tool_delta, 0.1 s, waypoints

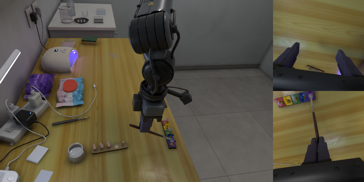R 54 428 362, -6 100 0, 12 0 -99, 7. L 71 425 51, -12 99 -2, 16 0 -99, 94. Base. Camera 540, 4 63 78, 100 -7 0

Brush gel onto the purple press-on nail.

R510500503500500500501 L500500500 B500500500
